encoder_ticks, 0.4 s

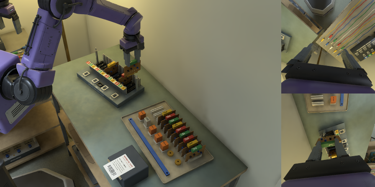R joints 149 3 -23 95 28 -66 -69, 503 -406 220, 0 0 -100, -87 50 0, 43. L joints 137 53 56 114 85 103 -160, 443 217 266, 0 0 -100, 0 100 0, 94. Torso joints 743. Base. Camera -435 -858 1018, 66 29 -69, 40 -91 0
3745,2085,1787,3126,2370,1302,1259,43,3609,2649,2684,3344,3010,3216,223,94,743,0,0,2048

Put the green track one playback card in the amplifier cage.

3689,1996,1906,3060,2407,1285,1350,30,3609,2649,2684,3343,3011,3216,223,94,743,0,0,2048
